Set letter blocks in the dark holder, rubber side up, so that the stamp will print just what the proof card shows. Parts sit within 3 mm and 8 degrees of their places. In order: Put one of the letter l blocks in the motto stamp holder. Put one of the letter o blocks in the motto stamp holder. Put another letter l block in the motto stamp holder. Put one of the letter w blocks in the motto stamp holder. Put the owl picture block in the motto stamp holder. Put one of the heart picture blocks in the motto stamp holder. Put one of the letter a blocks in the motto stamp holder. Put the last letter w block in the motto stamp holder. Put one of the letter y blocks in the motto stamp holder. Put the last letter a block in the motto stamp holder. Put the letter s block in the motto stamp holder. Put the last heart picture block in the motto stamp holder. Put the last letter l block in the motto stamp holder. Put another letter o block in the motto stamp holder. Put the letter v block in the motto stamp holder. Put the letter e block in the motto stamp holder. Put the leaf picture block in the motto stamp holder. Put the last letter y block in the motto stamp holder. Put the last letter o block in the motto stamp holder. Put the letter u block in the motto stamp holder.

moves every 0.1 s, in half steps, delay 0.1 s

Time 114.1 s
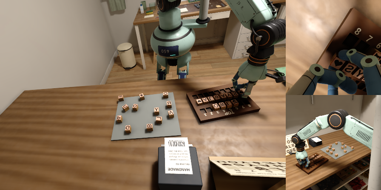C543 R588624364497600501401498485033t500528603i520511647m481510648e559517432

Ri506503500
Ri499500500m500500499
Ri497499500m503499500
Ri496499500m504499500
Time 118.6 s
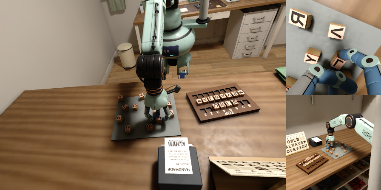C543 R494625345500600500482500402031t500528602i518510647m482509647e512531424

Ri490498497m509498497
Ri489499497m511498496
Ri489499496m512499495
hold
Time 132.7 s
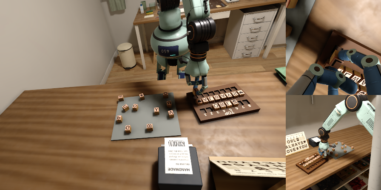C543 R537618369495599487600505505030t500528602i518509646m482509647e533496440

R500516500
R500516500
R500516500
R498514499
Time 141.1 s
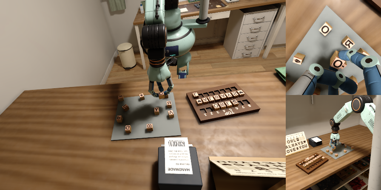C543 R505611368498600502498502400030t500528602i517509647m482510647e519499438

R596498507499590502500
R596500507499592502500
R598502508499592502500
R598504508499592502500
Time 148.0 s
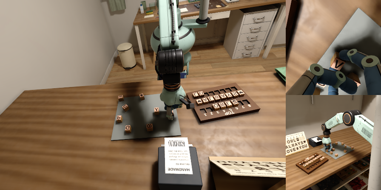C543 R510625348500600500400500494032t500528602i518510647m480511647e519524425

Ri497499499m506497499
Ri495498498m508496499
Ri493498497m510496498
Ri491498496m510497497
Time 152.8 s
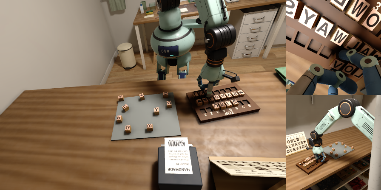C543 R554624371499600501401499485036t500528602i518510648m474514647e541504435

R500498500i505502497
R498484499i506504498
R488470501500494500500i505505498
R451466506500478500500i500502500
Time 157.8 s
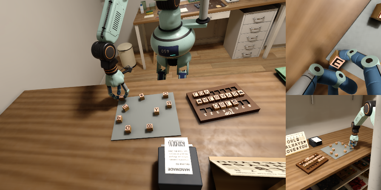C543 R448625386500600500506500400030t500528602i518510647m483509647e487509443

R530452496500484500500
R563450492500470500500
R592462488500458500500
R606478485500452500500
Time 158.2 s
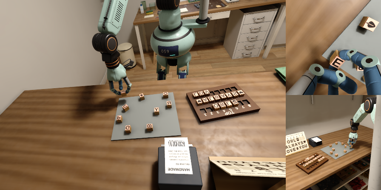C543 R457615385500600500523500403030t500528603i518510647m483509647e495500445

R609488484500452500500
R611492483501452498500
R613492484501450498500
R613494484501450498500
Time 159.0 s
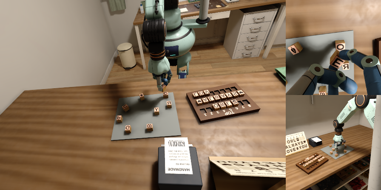C543 R504611378499600500581501441030t500528602i518510647m483509647e516493444

R611498483501452498500
R613500484501450498500
R613502484498450499500
R609504484498452499500
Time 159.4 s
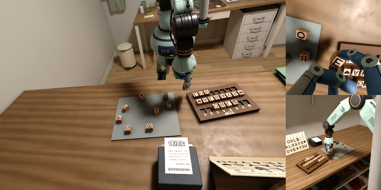C543 R532611374499600501598501480030t500528603i518510647m483509647e531494441

R608510486501452498500
R597516486501456498500
R564520490501470498500
R533522495498484499500
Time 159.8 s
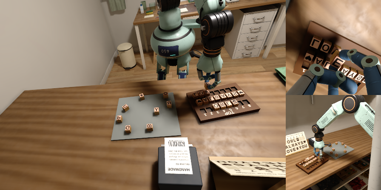C543 R552613370499600501599501511030t500528602i518510647m483509647e539498439

R510514498498494499500
R502506501
hold
hold
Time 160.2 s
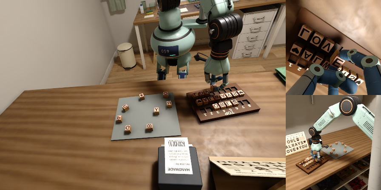C543 R557616370499600500598500519030t500528603i518510647m483509647e542501437

R496510505499500497500
R492520507
R496520505498500499500
R499518502
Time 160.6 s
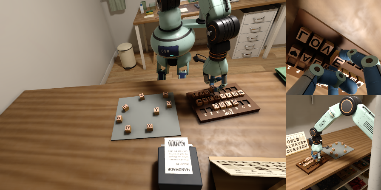C543 R556618371501600500598499519030t500528602i518510647m483509647e541501437

R500516500
R498514499
R498514499
R500512500
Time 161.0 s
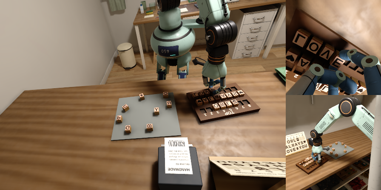C543 R556621371501600499598499519030t500528603i518510647m483509647e541502436

R500506500
hold
hold
hold
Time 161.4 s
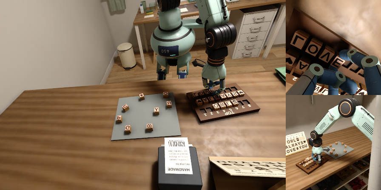C543 R556623371501600499598499519030t500528602i518510647m483509647e541503435

Ri508504500m498501500
Ri510506500m496502500
Ri509505499m495503500
Ri507504500m497502500
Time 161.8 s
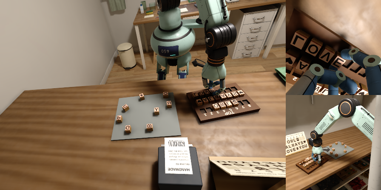C543 R556623371501600499598499519036t500528602i525514647m481510647e541503435

Ri501501500m500501500
Ri498499500m502499500
Rm502498500
Rm501499500
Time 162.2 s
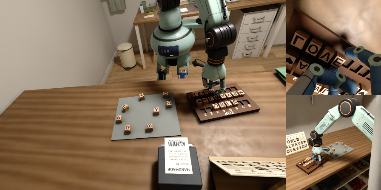C543 R556623371501600499598499519040t500528602i528516647m480512647e541503435

hold
Rm499501500
hold
hold
R497484501
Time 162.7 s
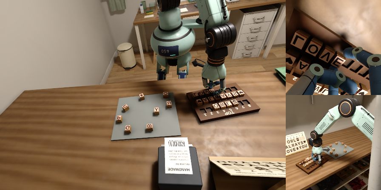C543 R556623371501600499598499519038t500528602i526515647m481511647e541503435

R488468501
R451464506500496500500
R412470510500494500500
R388480512500494500500
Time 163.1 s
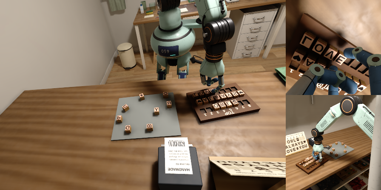C543 R548617372501600499598500521038t500528603i526515647m480511647e536498439

R383486514502492501500
R381490513502492501500m500500499
R381494515502492501500
R381494515499492502500
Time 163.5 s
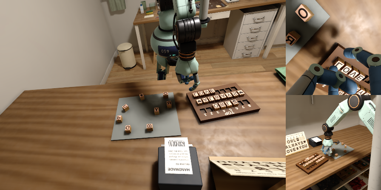C543 R526614374501600499597499525038t500528602i526515647m480511647e526495441

R381494513499492502500
R383496514502494501500
R383500514502494501500
R384504512499492502500
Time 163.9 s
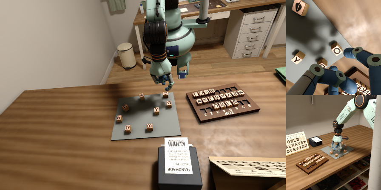C543 R496613378501600500595499531038t500528602i526515647m480511646e511495443

R396506511499492502500
R428510508
R458516505501498503500
R482510501
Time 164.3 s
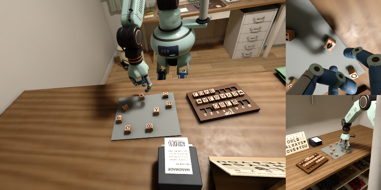C543 R477615381501600500593499536038t500528603i526515647m480511646e502498443

R496504500
hold
hold
R494514493
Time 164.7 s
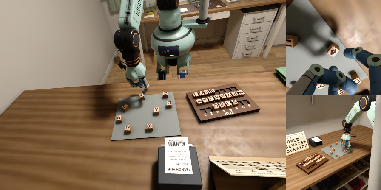C543 R475616381500600500593500536038t500528602i526515647m480511646e502499443

R488528488
R489534490
R494530495
R496526498498498499500
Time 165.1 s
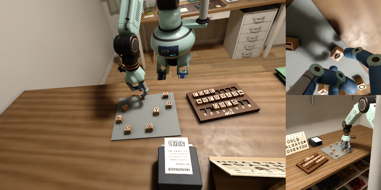C543 R473622379500600500593500536038t500528603i526515647m480511646e500504440

R500522500
R500514500500500500500
hold
hold
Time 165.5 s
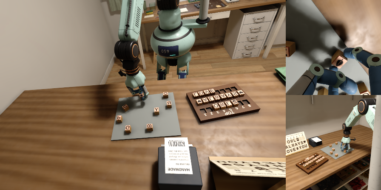C543 R473625379500600500593500536038t500528602i526515647m480511646e500506439

hold
Ri491495500m503498500
hold
hold
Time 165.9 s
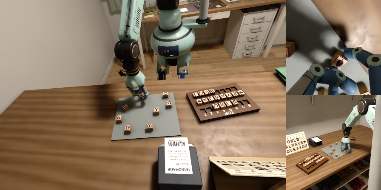C543 R473625379500600500593500536037t500528603i524514647m481511646e500506439

Ri495497499
Ri493497498m503499500
Ri491497498m505499500
Ri490497497m507500500
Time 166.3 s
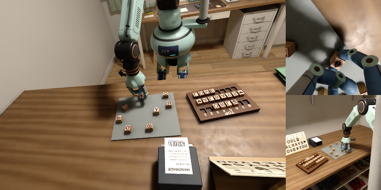C543 R473625379500600500593500536031t500528602i518509647m481510647e500506439

Ri490498496m509500498
Rm512499496
Ri490500495m513499494
hold
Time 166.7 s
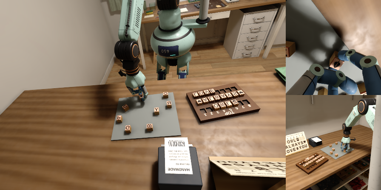C543 R473625379500600500593500536030t500528602i517508647m481510648e500506439

hold
R500482500
R507462499
R534448498500504500500
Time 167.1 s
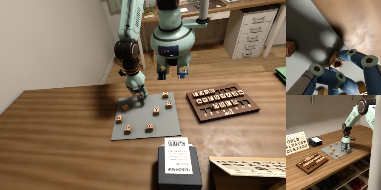C543 R473624379500600500593500536030t500528603i518509646m482510647e500505440

R566446495500506500500
R596460494500508500500
R612478492499510497500
R619486491499510497500
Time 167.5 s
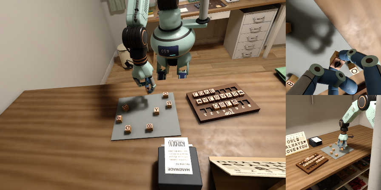C543 R490613378500600499595500532030t500528602i518509646m482510647e511495443

R621490492499510497500
R621494492499512497500
R618496493499512497500
R621496492499510497500
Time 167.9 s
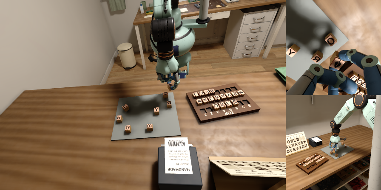C543 R516611376501600498597499523030t500528603i518509646m482510647e523493443

R618498493501510498500
R618500493501510498500
R619502491499510497500
R614510491499510497500
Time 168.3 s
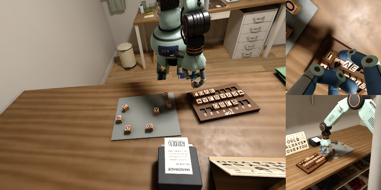C543 R543611374502600498599499515030t500528602i518509646m482510647e535494442

R602518494499508497500
R569522494499506497500
R534524498
R511516501
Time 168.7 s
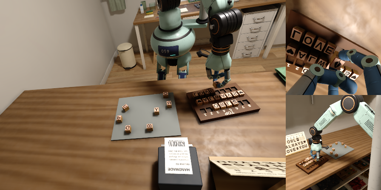C543 R561614372502600498599498510030t500528603i518509646m482510647e543497440

R502506501
hold
hold
R498510499
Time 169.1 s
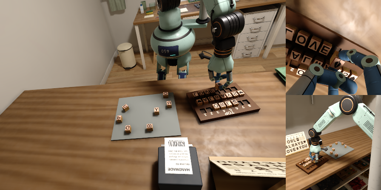C543 R563616372503600497599497510030t500528602i518509646m482510647e543499439

R497520497501500503500
R499520497
R500518500
R500516500
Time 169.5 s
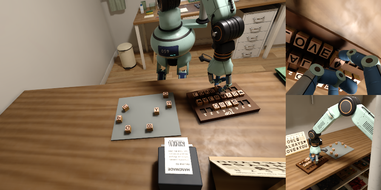C543 R562620372502600498599498510030t500528602i518509646m482510647e544501437

R500514500
R498512499
R497512501
hold
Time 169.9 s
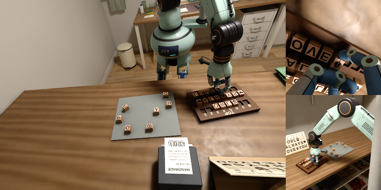C543 R562623372502600498599498510030t500528603i518509646m482510647e544503436

hold
hold
Ri510506500m494503500
Ri509505499m491505500
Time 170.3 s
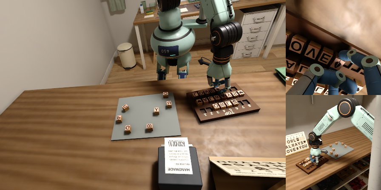C543 R562624372502600498599498510030t500528602i517510646m482510647e544503436

Ri508505498m489506500
Ri505503500m492504500
Ri500500501m494502502
Rm497500503
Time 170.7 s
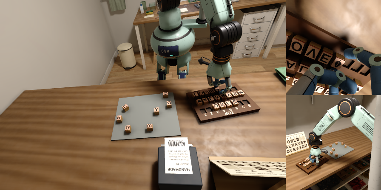C543 R562623372502600498599498510042t500528603i527515646m476514646e544503436

Ri497498501m502496503
Rm504494502
Rm505493501
Rm504495500
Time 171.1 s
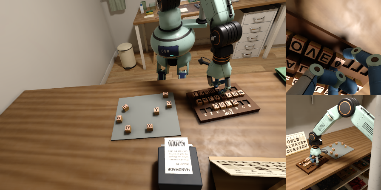C543 R562624372502600498599498510036t500528602i524514647m480509649e544503436

Rm503498498
Rm500504497
Rm494509498
Rm495510498
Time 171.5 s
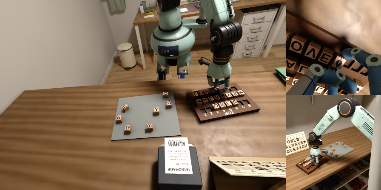C543 R562624372502600498599498510035t500528603i524513647m482509647e544503436

Rm496504500
Rm498499501
R501492498m499495503
R499476497m500491502
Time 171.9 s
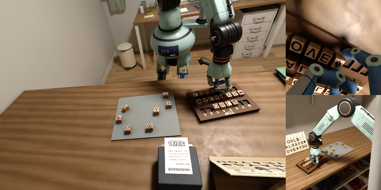C543 R562623372502600498599498510039t500528603i524513647m478514647e544503436

R478466494m501495502
R442468486i501501500m502500499
R413474477500502500500m501503499
R402482474502504501500
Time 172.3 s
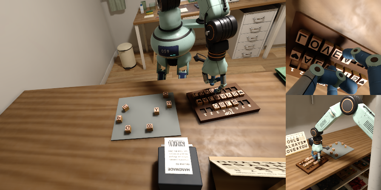C543 R554617370502600498600498510037t500528602i524514647m479510648e541500438

R398486472
R397492474501502503500
R395494473501504503500
R395494473m500501499
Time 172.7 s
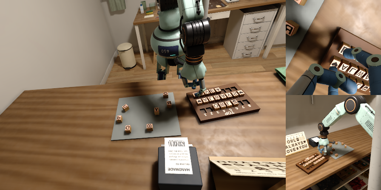C543 R528614364501600499600499507038t500528603i525514647m479512647e527502436

R396494472502504501500
R396496472
R398502472499502502500
R404506475499502502500
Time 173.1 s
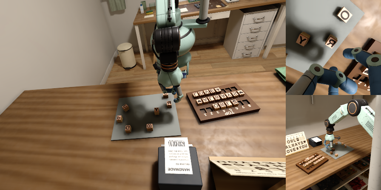C543 R505613358501600500600499505038t500528602i525514647m479512646e516508433

R423510482
R450514488499502502500
R477514494
hold
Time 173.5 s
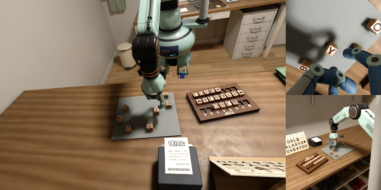C543 R492616355500600500600500503038t500528603i525514647m479512646e511514431

R500502500
hold
hold
R491514496
R484528492
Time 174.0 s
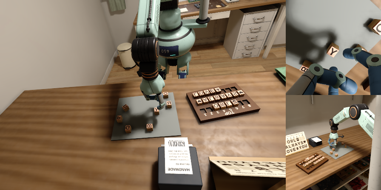C543 R492616355500600499600500503038t500528602i525514647m479512646e510515430

R485534493
R493530497
R498524499500500500500
R499522502
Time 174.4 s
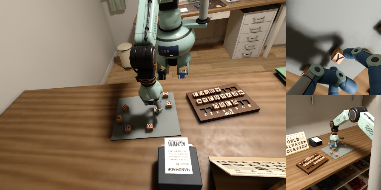C543 R490622354500600500600500503038t500528602i525514647m479512646e509520429

R500514500
R500504500
hold
hold
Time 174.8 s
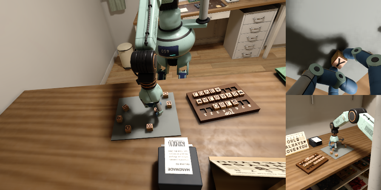C543 R490625354500600500600500503038t500528603i525514647m479512646e509521428

Ri492495500m505497500
hold
Ri493496500
hold
